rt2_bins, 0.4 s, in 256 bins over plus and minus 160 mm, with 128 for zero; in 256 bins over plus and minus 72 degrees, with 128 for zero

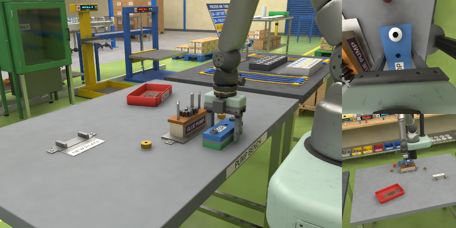R 381 -176 17, 0 0 -100, -100 1 0, 72. Base. Camera 6 637 383, 54 -78 -32, -83 -56 -1

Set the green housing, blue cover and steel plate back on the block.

0 128 128 127 128 128 129 89 128 128 128
